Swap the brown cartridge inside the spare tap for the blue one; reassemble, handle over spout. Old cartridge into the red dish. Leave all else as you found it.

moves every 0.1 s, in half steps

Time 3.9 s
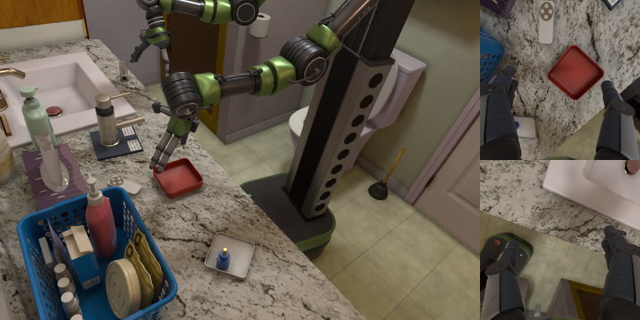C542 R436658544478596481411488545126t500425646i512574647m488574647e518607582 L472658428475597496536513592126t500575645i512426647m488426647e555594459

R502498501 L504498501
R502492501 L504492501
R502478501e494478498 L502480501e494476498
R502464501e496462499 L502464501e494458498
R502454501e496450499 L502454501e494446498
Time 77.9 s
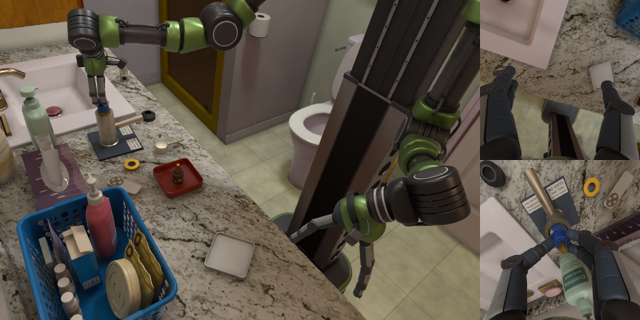C542 R415649470503600492516491402013t500485644i512516647m488514646e498588484 L560639339473594479422491562126t500575645i512426647m488426647e626613414

R504512499500542500500
R504512499500544500500
R504512499500542500500
R503510499500538500500
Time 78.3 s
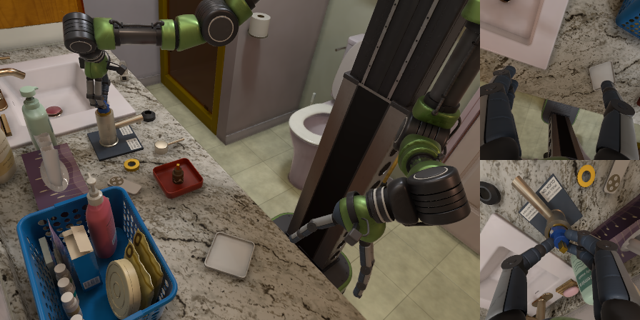C542 R415651470501600492491492401013t500485644i512516646m488514646e495585483 L560639339473594479422491562126t500575645i512426647m488426647e626613414

R503512499500526500500
R503514497
R503516497
R503514497
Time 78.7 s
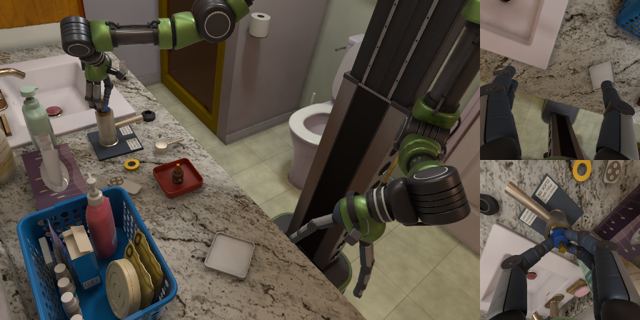C542 R415654470500600492479492402013t500484644i512515646m488514646e493583483 L560639339473594479422491562126t500575645i512426647m488426647e626613414

R503510497
hold
hold
R503504497498500499500
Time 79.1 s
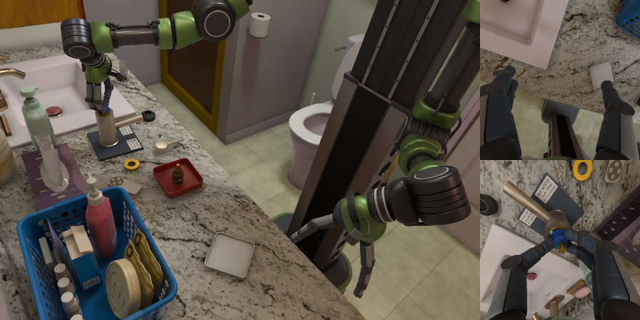C542 R415654470499600492479492402013t500484644i512515646m488514646e493583483 L560639339473594479422491562126t500575645i512426647m488426647e626613414

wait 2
R503502497t500506498i500495498m500497499
Rt500500501i500499500m500499500
R503500497t500498500i500502500m500502500
R503496497t500497500i500503500m500503500
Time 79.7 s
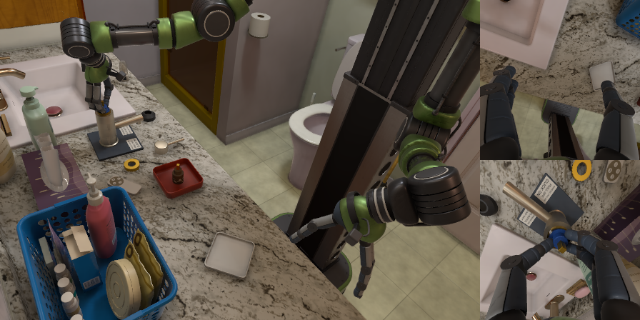C542 R415654470500600492479492403016t500483644i512516646m488515646e493582483 L560639339473594479422491562126t500575645i512426647m488426647e626613414

R504486499t500496500i500504500m500505500
R504470499t500491501i500509500m500510500
R504444501499498502500t500480501i500517500m500518500
R504428499499494502500t500475501i500522500m500523500
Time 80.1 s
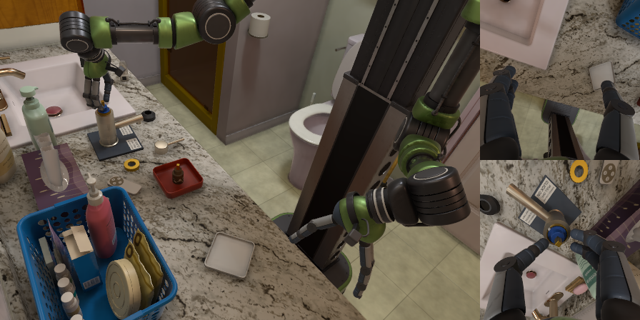C542 R415649470499600491480491402040t500469645i512527647m488527646e494584483 L560639339473594479422491562126t500575645i512426647m488426647e626613414

R511428493500482500500t500483500
R519442483502468501500t500492500m500511500
R533466469502460501500
R543484458504456501500
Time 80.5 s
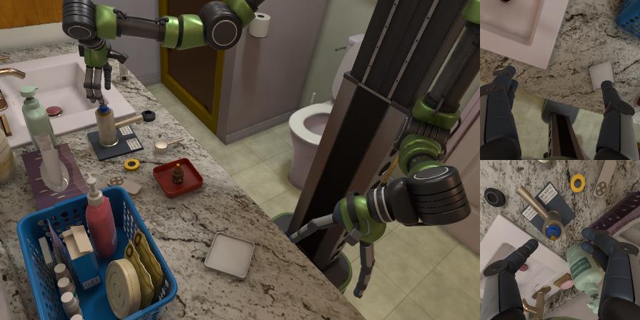C542 R418640466500600492497492400067t500457645i512541646m488541646e498588482 L560639339473594479422491562126t500575645i512426647m488426647e626613414

R549496452502454501500
R550504450501454503500
R549514452501454503500
R546526457501454503500
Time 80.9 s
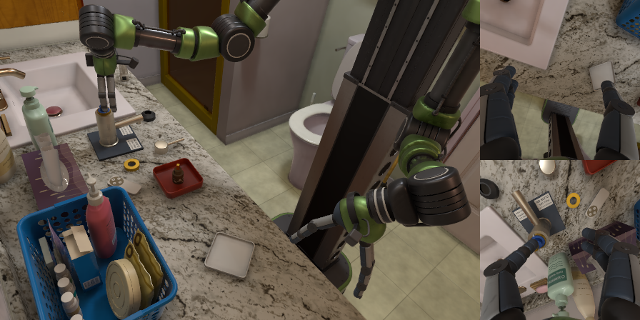C542 R426641458501600493524493403067t500457645i512541646m488541646e507594480 L560639339473594479422491562126t500575645i512426647m488426647e626613414

R540538461502454501500
R534548466502456501500
R530556471501456503500
R527562474501454503500
